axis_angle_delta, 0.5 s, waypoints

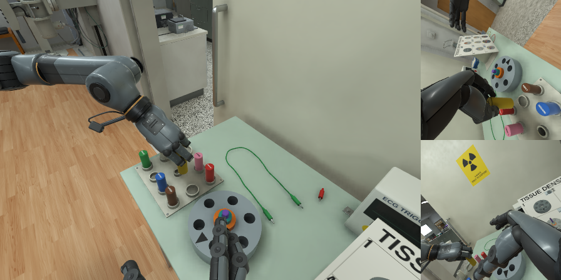R 492 -120 280, 11 95 -29, 99 -9 11, 96, tips 17 -13 122, 29 106 123, 6 107 125, -18 107 121. L 565 147 166, 43 15 -89, -31 95 1, 18, tips 17 -29 123, 25 -64 124, 6 -64 125, -13 -41 58. Base. Camera 489 -230 554, 29 68 -67, 91 -41 -2

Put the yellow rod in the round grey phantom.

right position: -0.1 0.0 0.0; rotation: 0.51 -0.58 0.64 0.1
left position: 7.8 -9.2 -0.5; rotation: -0.05 0.11 0.99 6.5; gripper: 0.3; thumb: 0.4 -3.5 -1.6; index: -0.1 1.7 -0.6; middle: 0.0 2.0 -1.0; ring: 0.0 -0.1 -0.1
base: 0.0 0.0 0.0
